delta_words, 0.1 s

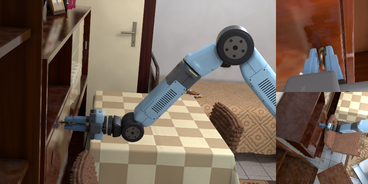R -200 509 1361, -100 0 -4, 0 -100 0, 16. Camera 1554, 2 27 96, 100 -8 0

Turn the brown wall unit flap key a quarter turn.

R tipaway 0 close 15
